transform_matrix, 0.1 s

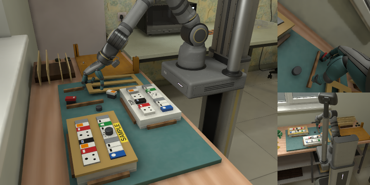R 563 93 903, 0 0 -100, 96 -27 0, 34, tips 13 8 105, 13 71 105, 6 36 63. Base. Camera 681 949 1321, -30 -83 -46, -94 34 0
matrix: 0.270 0.963 -0.003 0.563 0.963 -0.270 -0.004 0.093 -0.005 -0.002 -1.000 0.903; gripper: 0.034; thumb: 0.013 0.008 0.105; index: 0.013 0.071 0.105; middle: 0.006 0.036 0.063
base: 0.000 0.000 0.000

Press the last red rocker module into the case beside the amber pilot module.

matrix: 0.287 0.958 0.005 0.621 0.958 -0.287 -0.007 0.057 -0.005 0.007 -1.000 0.900; gripper: 0.033; middle: 0.005 0.037 0.063
